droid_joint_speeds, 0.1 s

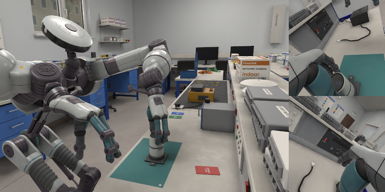R joints 64 114 -28 139 49 -54 77, 585 -483 194, 28 -16 -95, 91 -28 31, 119, tips 21 -14 152, 30 130 154, 6 130 154. L joints 147 27 -109 115 77 -44 47, 649 -130 99, -2 -1 -100, -62 78 0, 49, tips 22 -22 153, 34 -93 155, 9 -92 154. Torso joints 286. Base. Camera 877 -919 458, -32 92 -22, 94 33 -2

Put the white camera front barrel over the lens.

[0.00, 0.00, 0.00, 0.00, 0.00, 0.00, 0.00, 0.00, 0.000, 0.000, 0.000, 0.000, 0.000, 0.000, 0.000, 0.000, 0.000, -0.27, 0.08, 0.25, -0.29, 1.15, 0.08, -2.11, 0.71, 0.000, 0.000, 0.000, 0.000, 0.000, 0.000, 0.000, 0.000, 0.000, 0.000, 0.000, 0.000, 0.00]
